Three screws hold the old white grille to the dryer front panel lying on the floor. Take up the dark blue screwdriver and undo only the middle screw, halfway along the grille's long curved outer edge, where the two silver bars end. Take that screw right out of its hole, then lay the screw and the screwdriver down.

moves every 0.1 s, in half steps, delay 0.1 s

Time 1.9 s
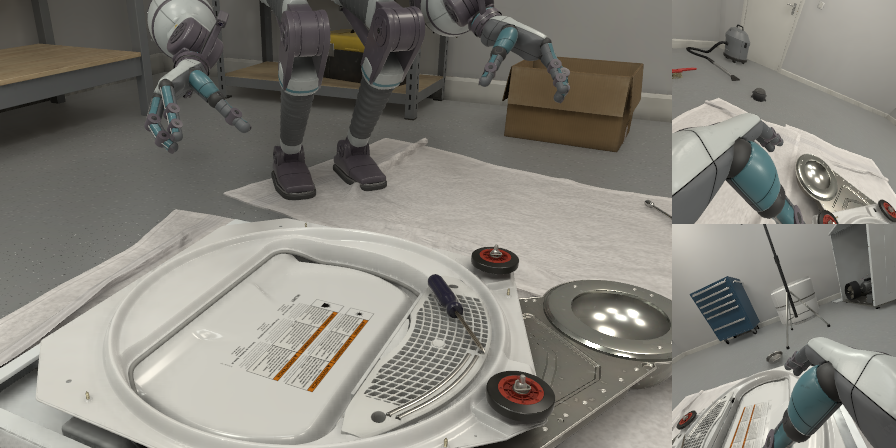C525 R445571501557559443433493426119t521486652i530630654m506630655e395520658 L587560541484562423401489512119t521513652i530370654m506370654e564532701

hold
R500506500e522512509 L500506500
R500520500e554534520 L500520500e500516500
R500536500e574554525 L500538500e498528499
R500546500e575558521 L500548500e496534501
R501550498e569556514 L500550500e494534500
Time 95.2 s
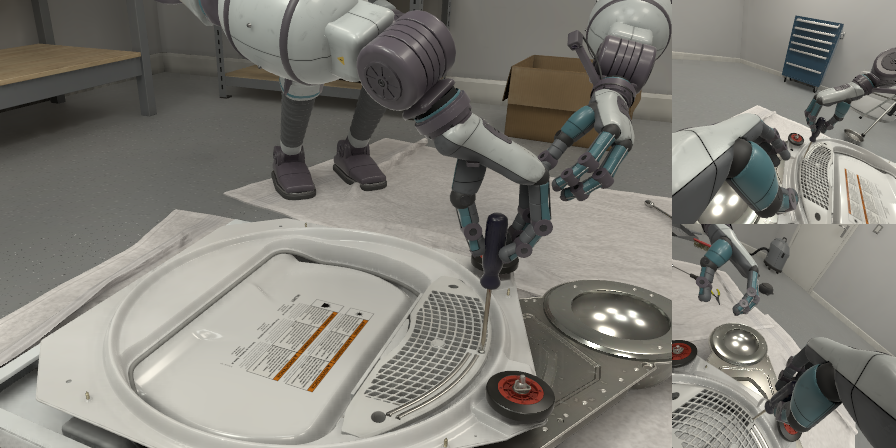C525 R548584419501600499600499493014t521540653i533576654m508573654e440503492 L582581468431571483476500597047t521475653i534409655m509408654e653510605

R500512500501422503500
R500512500501424503500
R499512502501428503500
R499512502501450504500
R499512502501478504500
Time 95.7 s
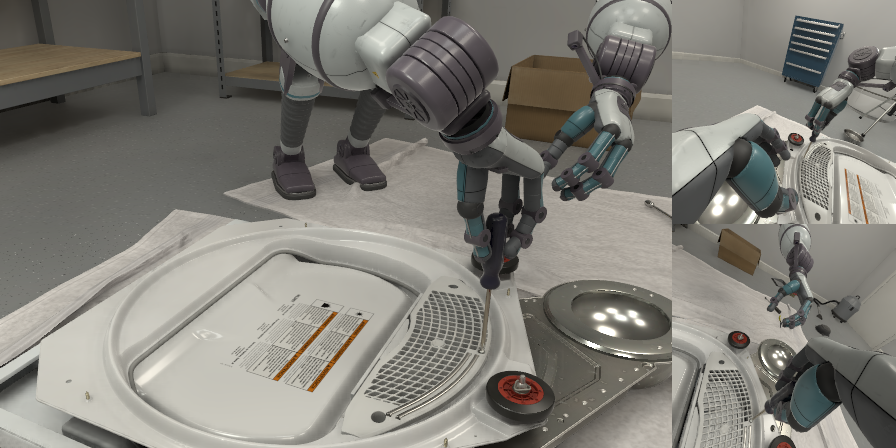C525 R548584419503600499583498556014t521540653i533576654m508573654e468499490 L582581468431571483476500597047t521475653i534409655m509408654e653510605

hold
R497512501 L500500500
hold
L501502498
R496502499
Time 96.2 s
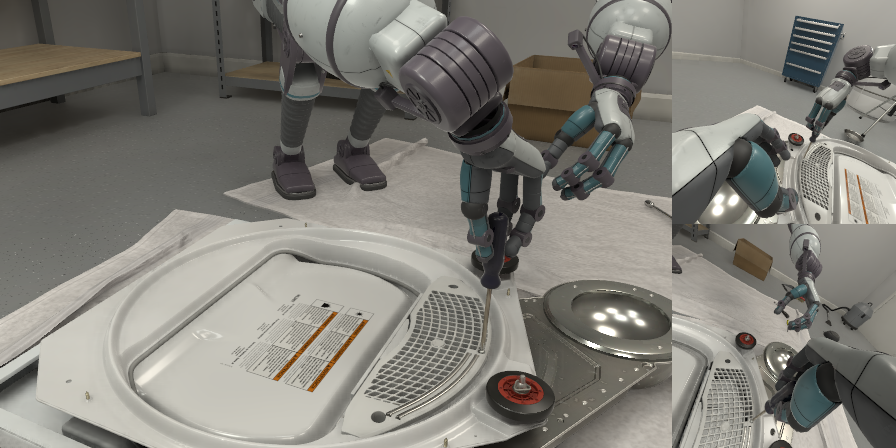C525 R548584419501600500580499560014t521540653i533576654m508573654e475497490 L582581468431571483476500597047t521475653i534409655m509408654e653510605

R498492499499502502500
R500488500499522502500
R499484502500550500500e387522498
R496490501500568500500e367524507
R499496504501574498500e376522512 L500500500
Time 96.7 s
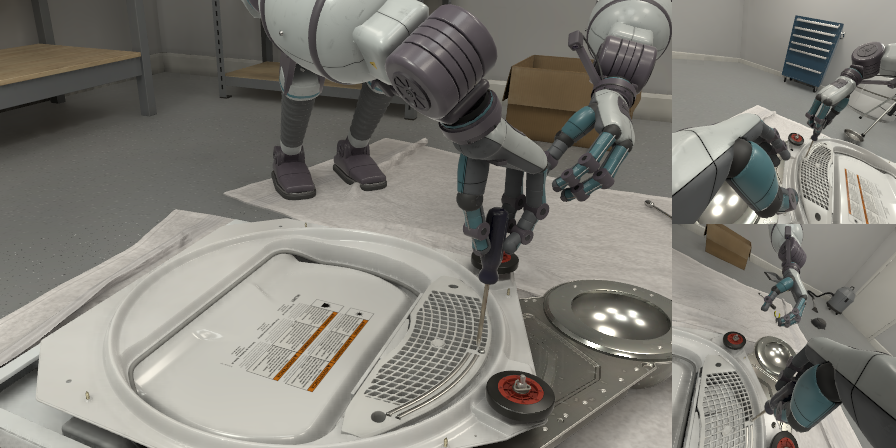C525 R547582419499600499592501539014t521540653i533576654m508574654e463499489 L582581468431571483476500597047t521475653i534409655m509408654e653510605

R501498504499576497500
R497498503499574497500 L498500499
R499498502499566496500
R501500503499562497500
R501500503499560497500e460506512
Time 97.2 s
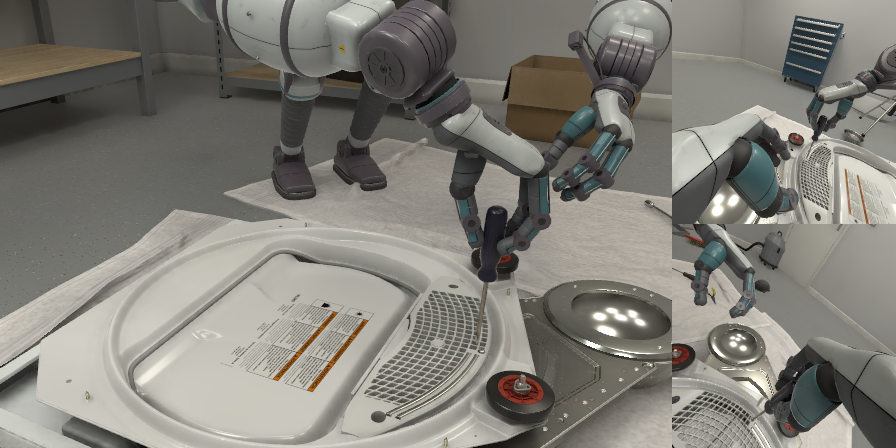C525 R547582419499600500597501476014t521540653i533576654m508574654e438502492 L582581468431571483476500597047t521475653i534409655m509408654e653510605

R499496502499560497500
R499498502498560499500
R500500500498560499500
R502500501498560499500
R500498500498568499500
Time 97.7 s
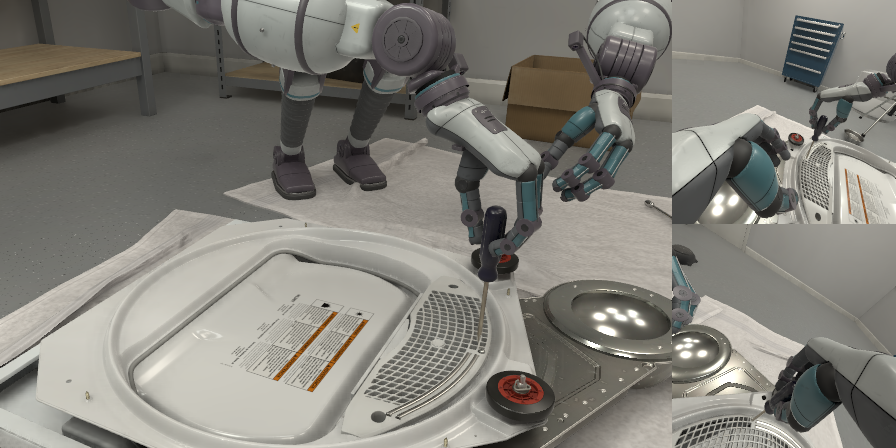C525 R547582419500600500570500429014t521540653i533576654m508574654e431505495 L582581468431571483476500597047t521475653i534409655m509408654e653510605

R502498501497578501500e532542519
R500500500499588502500
R502500501499600502500e575540514
R500498500499610502500
R501498503499614504500e622528513
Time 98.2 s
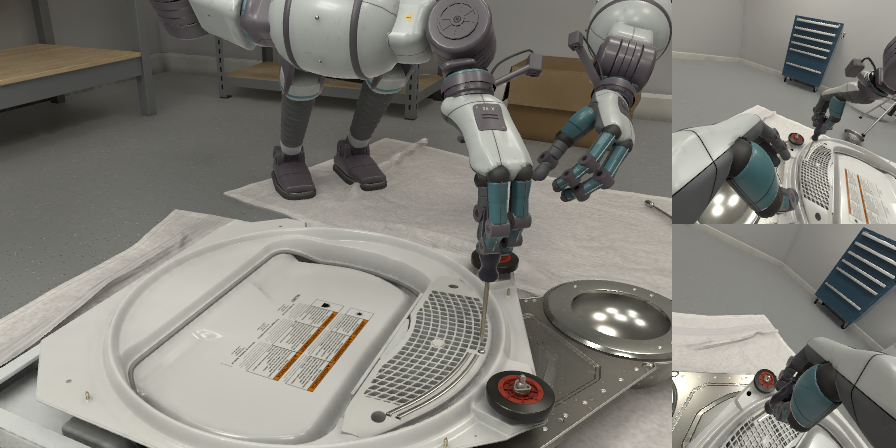C525 R547582419501600500499500400014t521540653i533576654m508574654e441516500 L582581468431571483476500597047t521475653i534409655m509408654e653510605

R501502503499616504500
R502500501499616504500e647502513
R501500503501616503500
R499498502501612503500
R501502504501606504500
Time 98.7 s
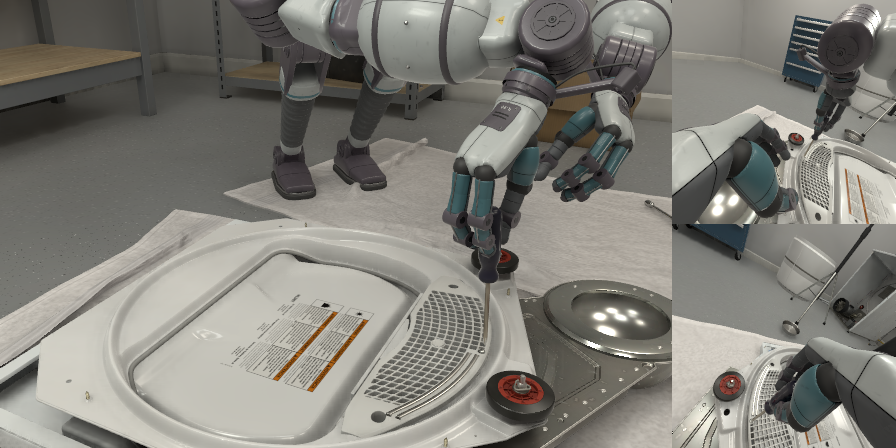C525 R546582419503600500413503451014t521540653i533576654m508574654e475520504 L582581468431571483476500597047t521475653i534409655m509408654e653510605

R501500504501588504500e621436498
R502500507501566503500e587432487
R499498502501538503500
Rt503519494i497487496 L498500499
hold
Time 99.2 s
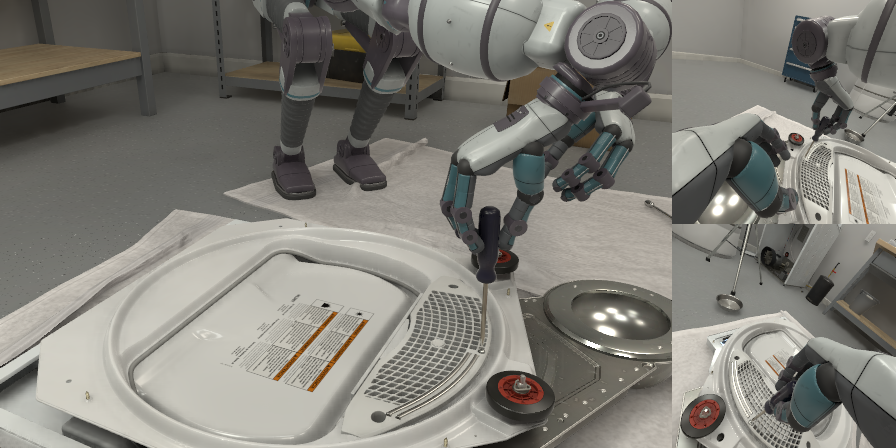C525 R546582420501600499400501510014t521540653i533576654m508574654e501506503 L582581468431571483476500597047t521475653i534409655m509408654e653510605

R497500501500500500500 L500500500
hold
R500498500
hold
R503502499
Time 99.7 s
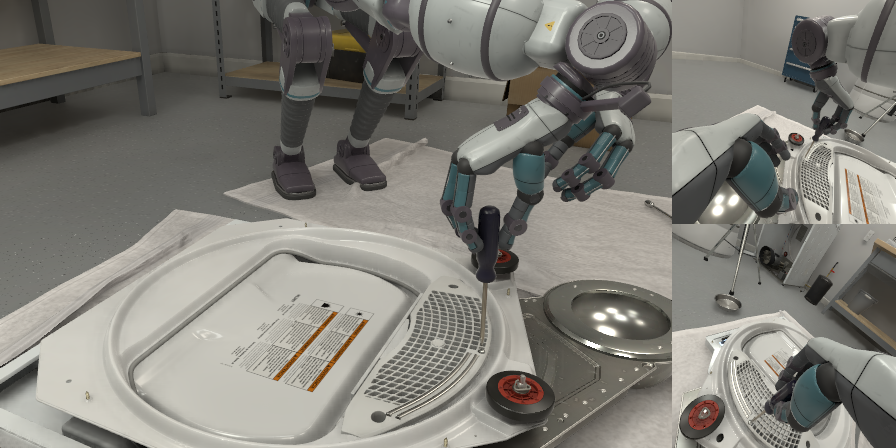C525 R546582420501600499401501510014t521540653i533576654m508574654e501506503 L582581468431571483476500597047t521475653i534409655m509408654e653510605

R503504499e504490495
R503504499e502490494
R499504497e500492494
R500506500e501494496
R500506500e501494496
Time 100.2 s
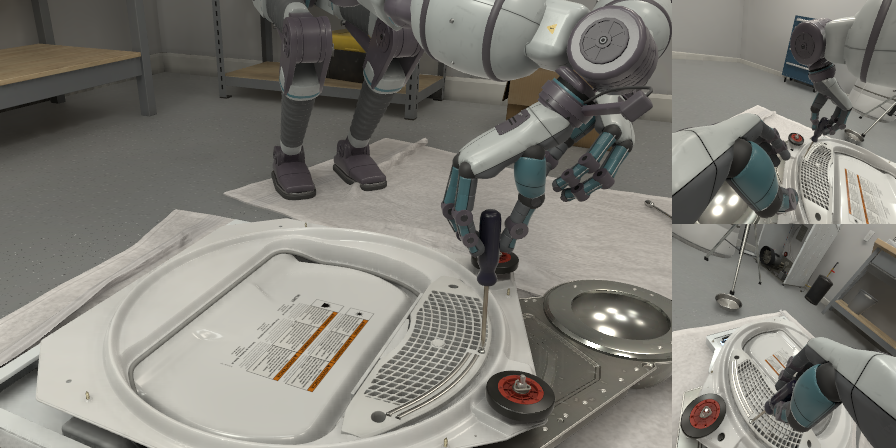C525 R547584420501600499400501510014t521540653i533576654m508574654e502504502 L582581468431571483476500597047t521475653i534409655m509408654e653510605

R500506500e501494496
R500506500e501494496
R500500500e499502502
hold
hold
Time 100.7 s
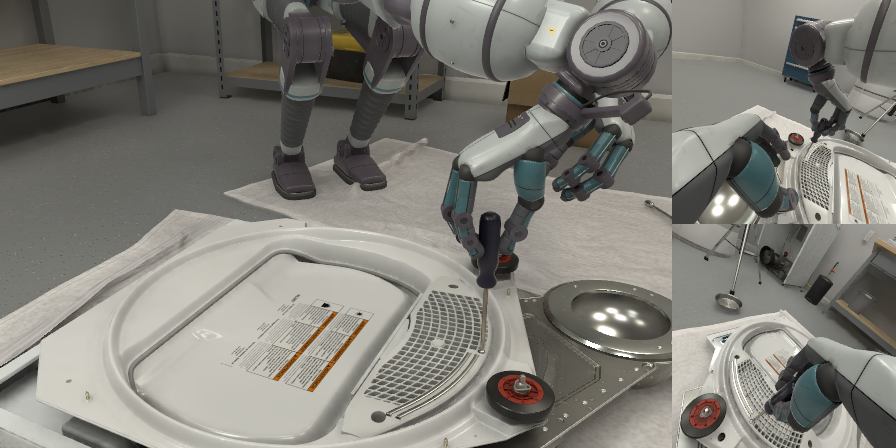C525 R547584420501600499401501510014t521540653i533576654m508574654e502503502 L582581468431571483476500597047t521475653i534409655m509408654e653510605

hold
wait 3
R498506499
R500510500
R503510499
R503508497
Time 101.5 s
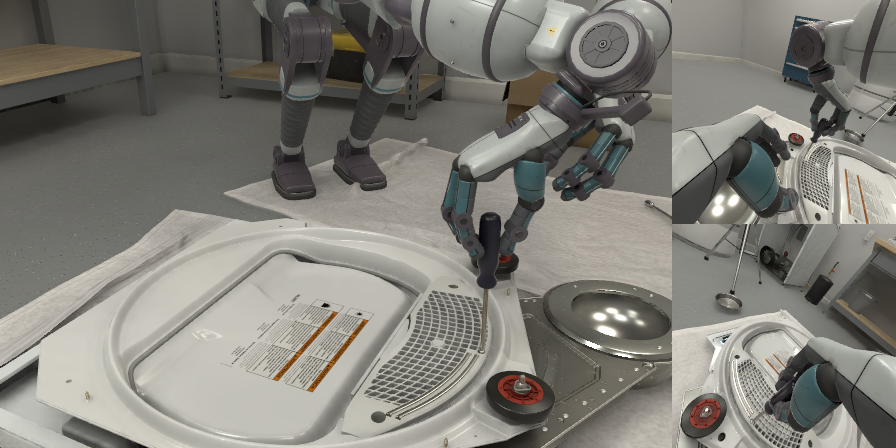C525 R547584420501600499400501510014t521540653i533576654m508574654e503503502 L582581468431571483476500597047t521475653i534409655m509408654e653510605

R503508497
R503508497500492500500
R503510497500470500500
R503510499500448500500
R499510502498432499500
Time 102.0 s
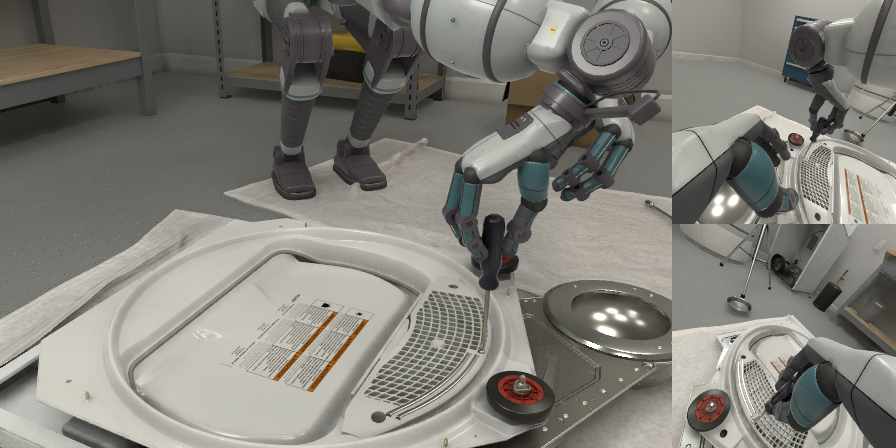C525 R547584419501600500400501496014t522540653i533576654m508573654e502504502 L582581468431571483476500597047t521475653i534409655m509408654e653510605

R499510504499426497500
R499510504501424498500
R501510503500422500500t501519494
R501512503500422500500
R499512504501422498500
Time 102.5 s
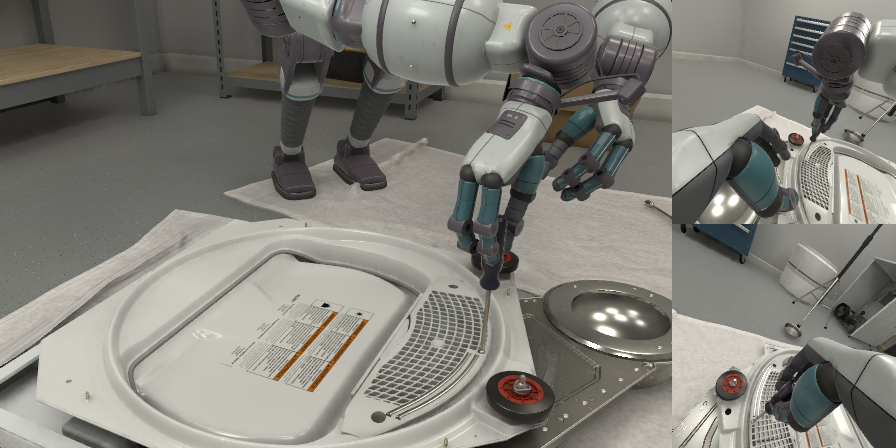C525 R548584418500600499425499434014t522540653i533576654m508573654e475515500 L582581468431570483476500597047t521475653i534409655m509408654e653510605

R499510504501422498500
R499512504501424498500
R499512504501424498500
R497512503501422498500
R497512503501422498500
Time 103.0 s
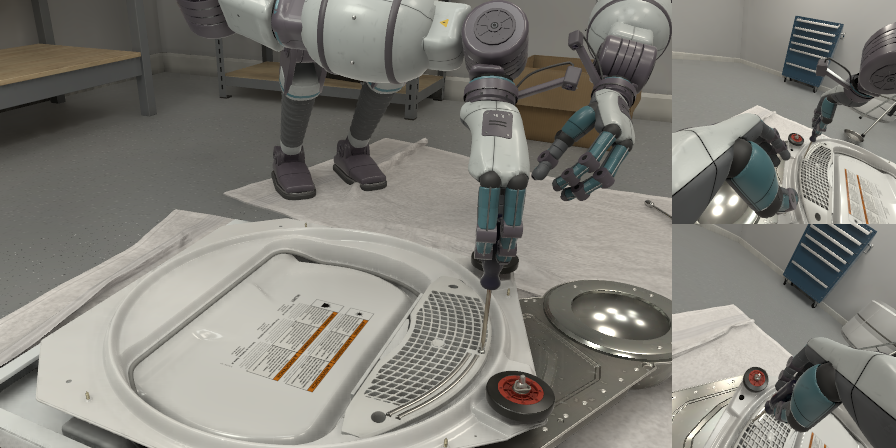C525 R548584419500600498484498401014t521540653i533576654m508573654e452516499 L582581468431570483476500597047t521475653i534409655m509408654e653510605

R499512504503422499500
R499512504503422499500
R497512503503424499500
R495512503503424499500
R496514501503422499500
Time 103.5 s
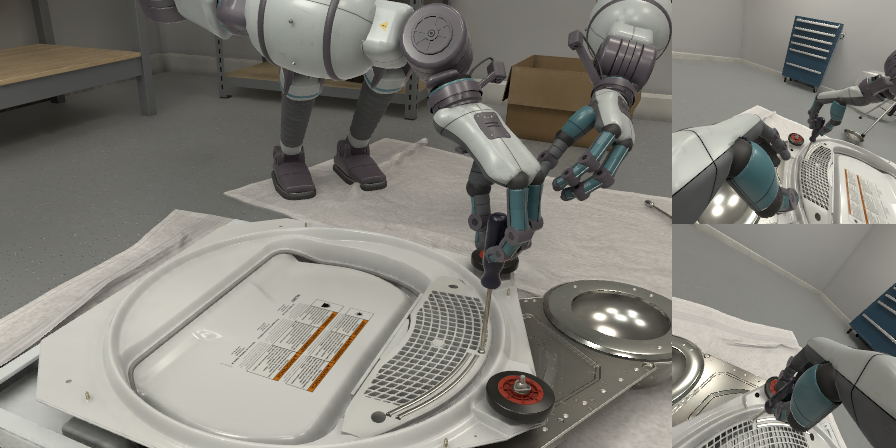C525 R548584419500600498551499414014t521540653i533576654m508573654e435510497 L582581468431571483476500597047t521475653i534409655m509408654e653510605

R496512501503422499500
R496512501503426499500
R497512501505430497500
R497512501504426499500
R498514499499420502500t500519494
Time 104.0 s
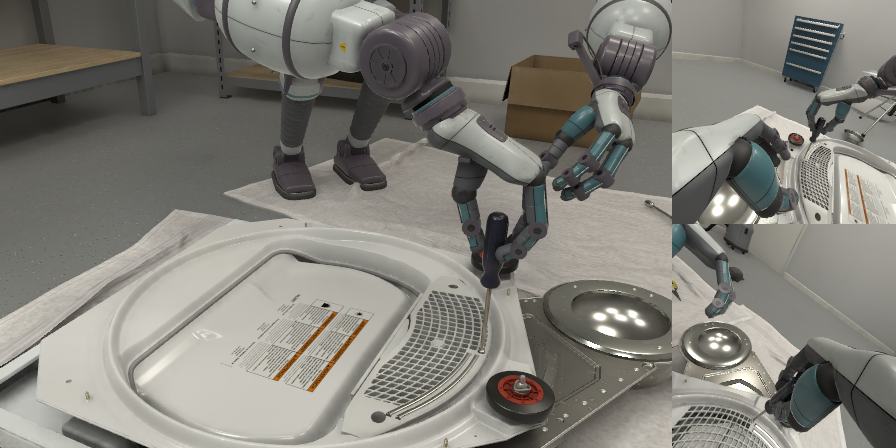C525 R548584419501600499594498465014t521540653i533576654m508573654e434501492 L582581468431571483476500597047t521475653i534409655m509408654e653510605

R499512502499418502500
R497512501501420503500
R498514499501422503500
R499514502501424503500
R499512502501428503500
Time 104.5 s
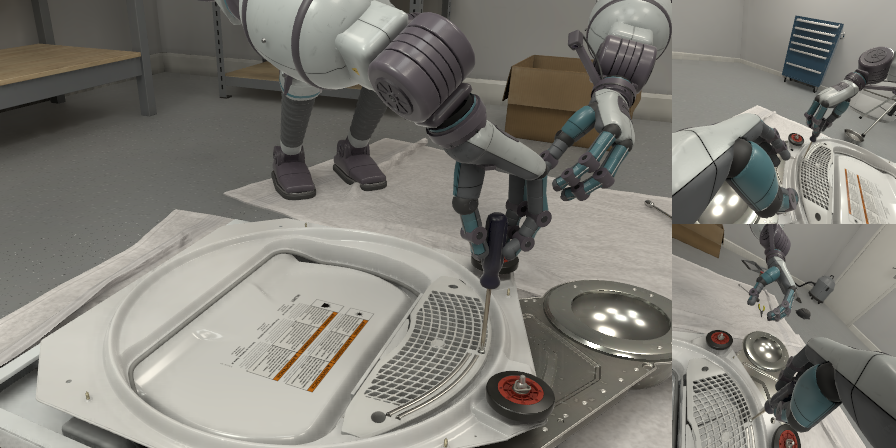C525 R548584419502600498593498536014t521540653i533576654m508574654e454502490 L582581468431571483476500597047t521475653i534409655m509408654e653510605

R499512502501452504500
hold
hold
R497512501 L500502500
R497510501
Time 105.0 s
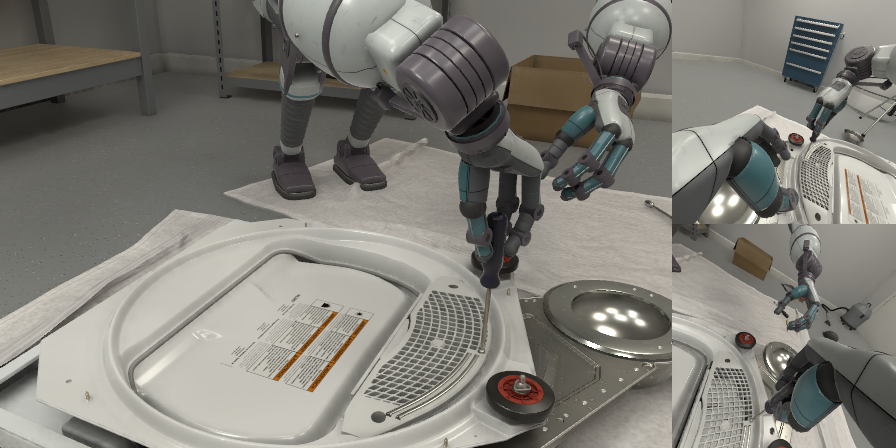C525 R548584419502600499580499560014t521540653i533576654m508574654e474497489 L582581468431571483476500597047t521475653i534409655m509408654e653510605

R497502501 L500502500
R497492501499504502500
R498488499499528502500
R498484499500556500500e382522501
R499492504499572497500e367526507
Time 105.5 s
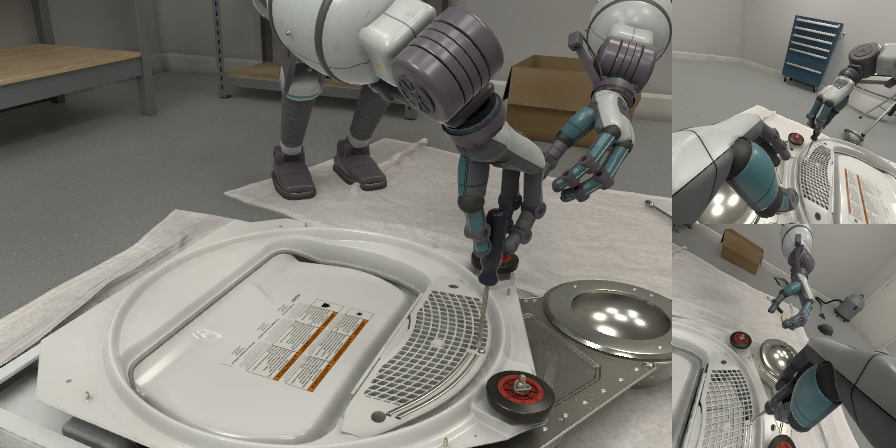C525 R547582419500600499588501548014t520540653i533576654m508574654e467498489 L582581468431570483476500597047t521475653i534409655m509408654e653510605

R501496504499576497500e380518511 L500500500
R501498504499574497500
R499496502499570496500
R499500504499564496500
R499500502499560497500
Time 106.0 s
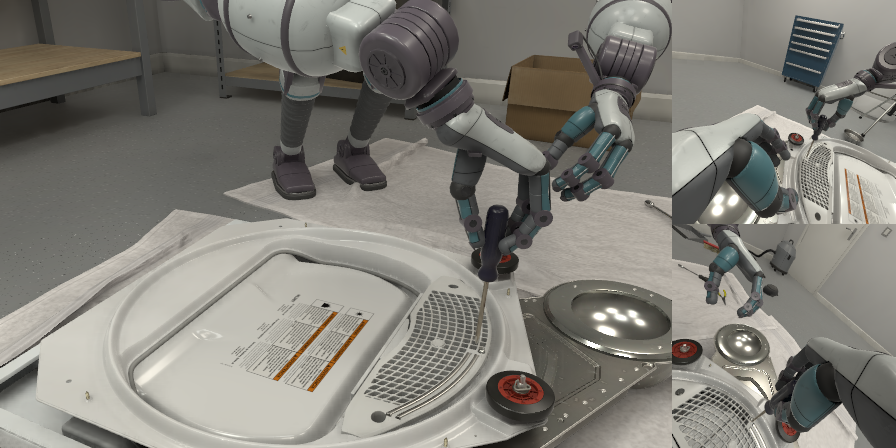C525 R547581419499600498599500484014t520540653i533576654m508574654e440502491 L582581468431571483476500597047t521475653i534409655m509408654e653510605

R501500503499560497500
R501498503498560499500
R499500502498558499500
R502498501498558499500
R502500501498560499500
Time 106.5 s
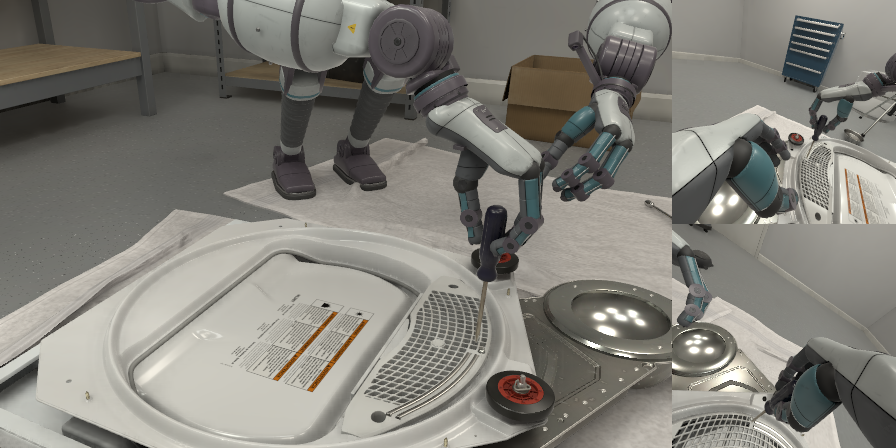C525 R547582419499600498577500436014t520540653i533576654m508574654e431503493 L582581468431571483476500597047t521475653i534409655m509408654e653510605

R502498501498570499500
R502500501498582499500
R502500501497592501500
R502498501499604502500e585542516
R502498501499612502500
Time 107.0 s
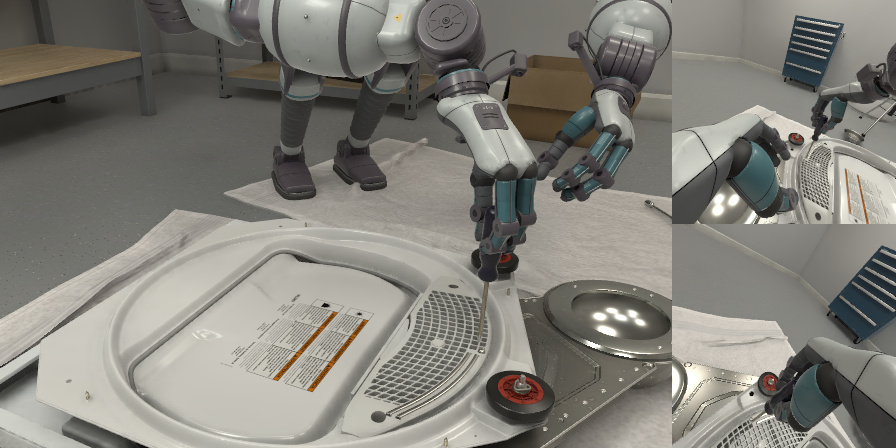C525 R547582420500600499515499401014t520540653i533576654m508574654e438514499 L582581468431571483476500597047t521475653i534409655m509408654e653510605

R502500501497616501500e627526512
R501502503499616502500
R500500500499616504500e647498513
R501500503501614504500
R501500503501610503500
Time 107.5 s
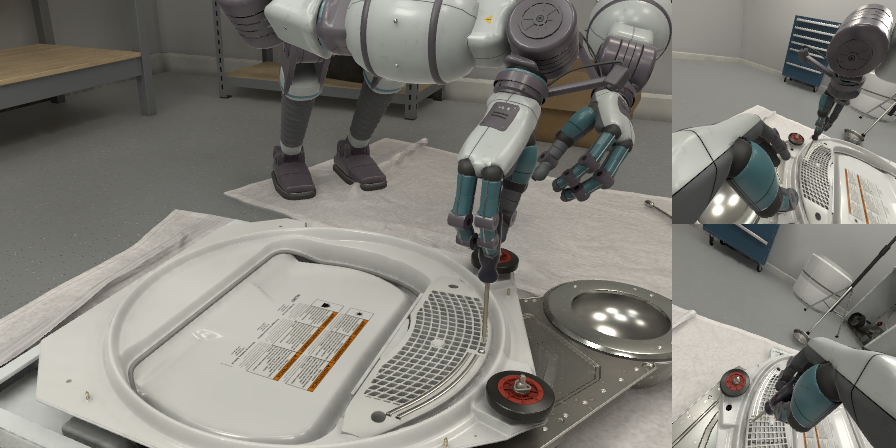C525 R546582419501600499422501438014t520540653i533576654m508574654e469520503 L582581468431571483476500597047t521475653i534409655m509408654e653510605

R501500504501602503500
R501500504501584503500e614434498
R503500505501562503500e582430489
R499498502499534502500
hold
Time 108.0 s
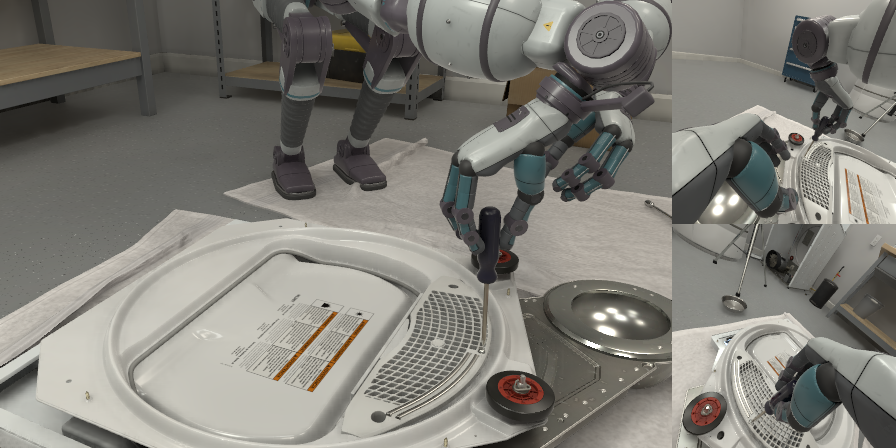C525 R546582420501600499400501508014t520540653i533576654m508574654e500507503 L582581468431571483476500597047t521475653i534409655m509408654e653510605

hold
hold
R500500500t502518494i498486495
R499502502
R499504502e500494494
R500504500e500490494
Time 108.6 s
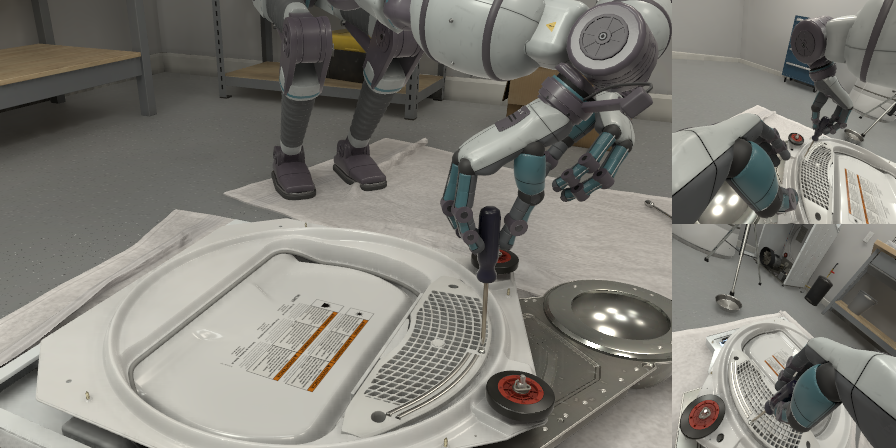C525 R546583420501600499400501510014t520540653i534576654m508574654e502506503 L582581468431571483476500597047t521475653i534409655m509408654e653510605

R498502499e503492492
R500506500e500494494
R498508499
R500508500
R499506502
